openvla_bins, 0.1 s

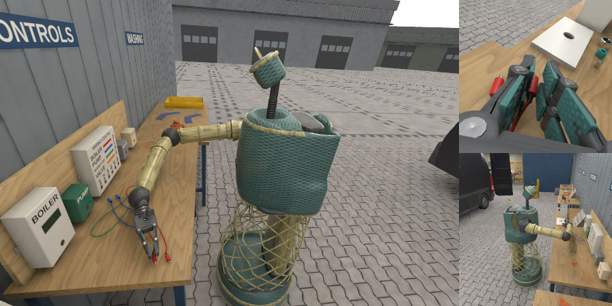R -285 366 763, 44 76 -49, -86 19 -47, 13. Base. Camera 753, 6 -88 -47

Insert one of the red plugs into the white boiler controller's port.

126 123 124 137 134 137 17 128 128 128
